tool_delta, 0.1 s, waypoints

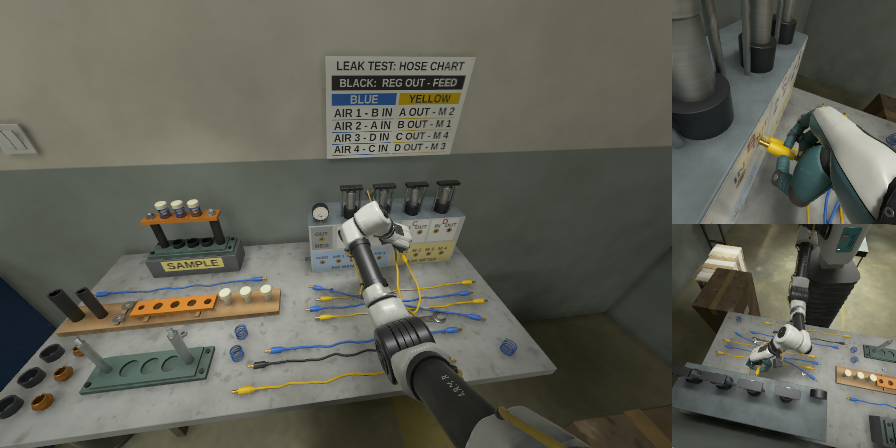R 188 517 640, -5 91 41, 99 0 13, 1, tips 18 37 105, 18 62 107, 7 45 63, -10 43 56, -22 42 51. Base. Head -22 33. Camera 1498, 0 56 83, 100 -1 0

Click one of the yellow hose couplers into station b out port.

R505500498500500500499t501519487i505478485m500500500r500500500l501499500 B500500500 E499504
